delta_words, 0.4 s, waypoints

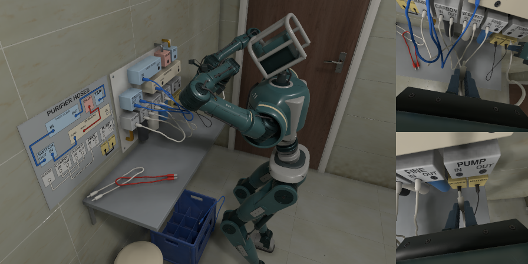R -41 712 1479, -54 82 17, 27 -2 96, 13. L 29 622 1215, -53 81 25, 42 -1 91, 13. Base. Camera 1763, 1 56 83, 100 -1 0

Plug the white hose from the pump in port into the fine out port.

R left 24 down 9 away 10 tipleft 1 close 13 L left 17 away 22 ccw 2 tipright 1 close 13 B500500500
